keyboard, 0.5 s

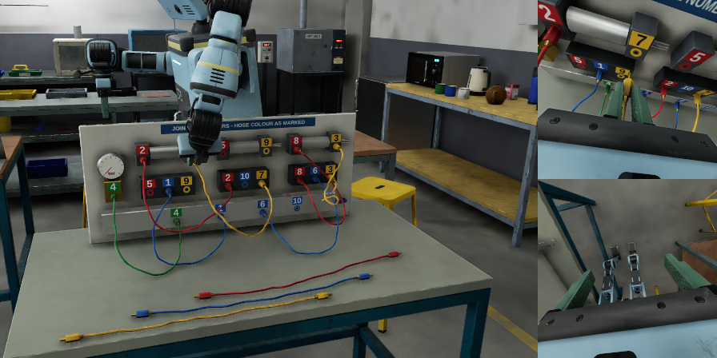R -583 345 1865, 0 100 0, -32 0 95, 110. L -203 398 1415, -25 65 72, 94 -1 34, 13. Base. Camera 671, 0 30 95, 100 -1 0

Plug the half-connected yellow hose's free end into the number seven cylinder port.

L> a6 w26 e1 x13
